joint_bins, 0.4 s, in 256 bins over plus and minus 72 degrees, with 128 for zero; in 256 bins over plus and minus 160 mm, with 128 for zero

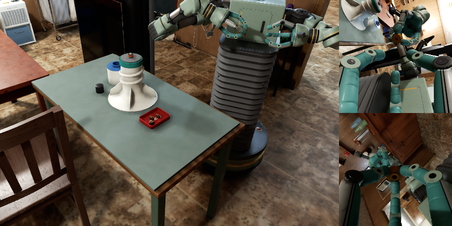R joints 75 42 -41 119 -87 76 36, 408 -31 1128, 0 92 -40, -94 -14 -31, 22, tips 0 -20 145, 16 8 145, -16 9 146. L joints 75 61 -58 122 -46 47 -50, 399 82 1128, 0 -99 -11, 17 -11 98, 42, tips 0 29 147, 25 -14 147, -25 -15 146. Torso joints 269. Base. Camera 1603 33 1550, -76 -24 -61, -32 95 3

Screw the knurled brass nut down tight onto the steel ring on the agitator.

105 121 138 136 130 103 131 12 128 128 128 128 128 128 128 128 128 123 126 131 129 132 123 126 75 128 128 128 128 128 128 128 128 128 128 128 128 128
